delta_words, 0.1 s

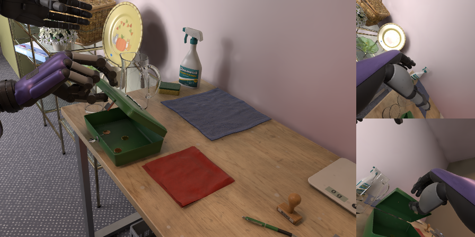R -192 419 852, 85 44 31, 41 -90 15, 36, tips 26 52 217, 42 114 219, 11 114 219, -17 70 115, -37 68 104. L -354 253 1141, 98 11 -19, -16 -21 -96, 168, tips 26 18 216, 37 -182 218, 7 -183 219, -22 -184 213, -49 -181 180. Camera 610, 4 51 86, 100 -8 0

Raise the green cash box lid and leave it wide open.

R right 18 up 15 away 20 tipaway 0 close 1t503501500i500500500m500500500r500500500l500500500 L right 0 tipaway 0
